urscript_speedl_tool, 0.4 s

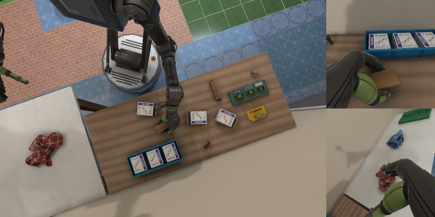R -548 648 113, 53 50 -69, -83 13 -54, 96, tips 15 -12 123, 21 106 124, 4 106 125, -13 107 122, -28 104 102. L -7 951 -30, -51 80 -32, -54 -1 84, 35, tips 15 -20 125, 24 -70 126, 6 -70 125, -10 -43 56, -22 -42 51. Base. Camera 974, 0 100 7, 100 0 0

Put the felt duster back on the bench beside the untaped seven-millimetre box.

speedl(in_tool([0.000, 0.000, 0.000, 0.00, 0.00, 0.00]), a=5) # right
rq_move(0) # right
set_thumb([0.000, 0.000, 0.000]) # right
set_index([0.000, 0.000, 0.000]) # right
set_middle([0.000, 0.000, 0.000]) # right
set_ring([0.000, 0.000, 0.000]) # right
set_little([0.000, 0.000, 0.000]) # right
speedl(in_tool([0.000, 0.000, 0.000, 0.00, 0.00, 0.00]), a=5) # left
rq_move(107) # left
set_thumb([0.000, 0.037, 0.001]) # left
set_index([0.000, -0.036, 0.001]) # left
set_middle([0.000, -0.036, 0.001]) # left
set_ring([0.000, 0.003, 0.005]) # left
set_little([0.002, 0.005, 0.010]) # left
set_base([0.000, 0.000, 0.000])
